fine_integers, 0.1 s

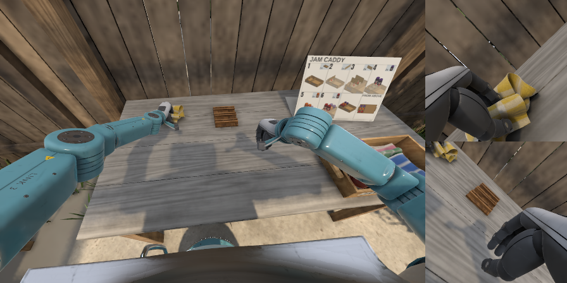R 429 -202 962, 0 0 -100, 100 0 0, 16, tips 15 31 124, 21 62 125, 4 62 125. L 731 163 838, 43 -4 -90, -90 7 -44, 17, tips 16 -28 124, 21 -59 126, 4 -62 125. Base. Camera 129 -6 1393, 60 -5 -80, -8 -100 0
42879,-20210,96164,-22145,-22252,39,1602,1490,3138,12409,2105,6246,12499,388,6234,12498,73093,16254,83807,-18987,20562,-4722,1749,1553,-2804,12446,2126,-5901,12599,422,-6206,12534,0,0,0

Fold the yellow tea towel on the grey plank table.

42878,-20209,96163,-22136,-22236,50,1583,1504,3067,12442,2101,6240,12500,386,6266,12481,73091,16252,83804,-18987,20563,-4721,809,1553,-3303,12446,2126,-5202,12548,422,-5706,12534,0,0,0
